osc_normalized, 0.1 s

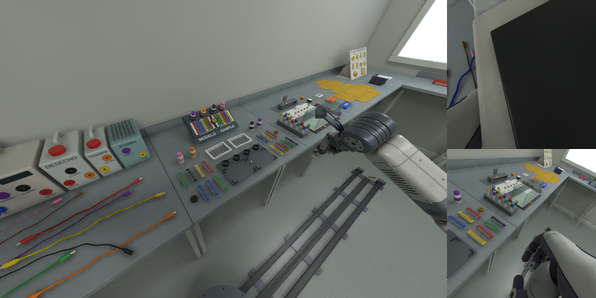R 527 -342 196, 20 22 -96, 74 -67 0, 13, tips 18 27 107, 18 67 107, 6 44 74, -10 40 66, -22 39 60. L 340 854 36, 32 -8 -94, 63 -72 28, 0, tips 13 -40 104, 18 -62 108, 7 -45 63, -10 -43 56, -22 -42 51. Base. Head 0 43. Camera 130 -2 581, 73 0 -68, 0 -100 0

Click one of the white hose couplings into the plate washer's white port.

[0.000, 0.000, 0.000, 0.000, 0.000, 0.000, 0.73, 0.000, 0.000, 0.000, 0.000, 0.000, 0.000, 0.000, 0.000, 0.000, 0.000, 0.000, 0.000, 0.000, 0.000, 0.000, -0.017, -0.009, 0.000, 0.000, 0.000, 0.000, 1.00, 0.000, 0.000, 0.000, 0.000, 0.000, 0.000, 0.000, 0.000, 0.000, 0.000, 0.000, 0.000, 0.000, 0.000, 0.000, 0.000, 0.000, -0.001, 0.000, 0.000]
